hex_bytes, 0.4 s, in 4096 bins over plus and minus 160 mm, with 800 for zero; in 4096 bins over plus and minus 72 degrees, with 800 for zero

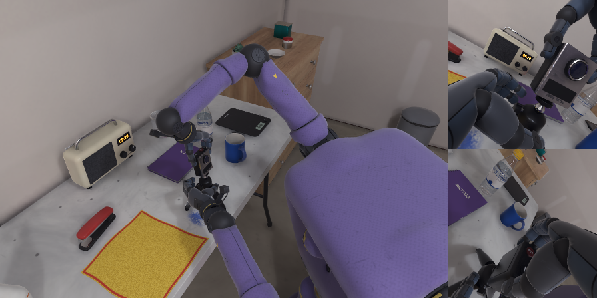R -74 612 766, 17 98 -9, 50 -1 86, 52, tips 17 7 106, 26 74 106, 7 74 106. L -63 705 736, 21 30 93, 98 -1 -22, 61, tips 17 -3 106, 26 -79 107, 7 -79 107. Camera 812, 0 61 79, 100 0 0

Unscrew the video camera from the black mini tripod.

8007FF8008008008008D28008008008008008008008008008047FF8A88008008006A28017AA803800854800800850800
